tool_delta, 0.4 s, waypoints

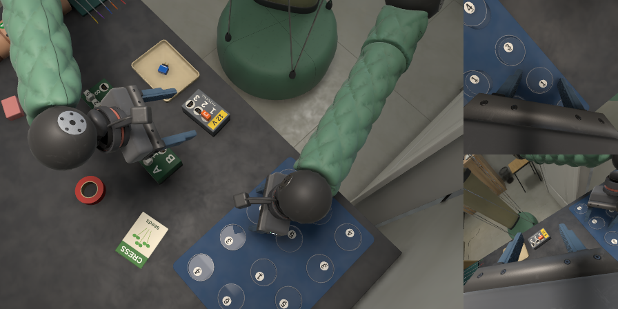R -94 647 282, 66 61 44, 43 17 -89, 72. L 56 851 153, -31 95 7, 21 0 98, 72. Camera 881, 0 95 31, 100 0 0

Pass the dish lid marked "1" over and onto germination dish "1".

R500500500 L494500513500501500500
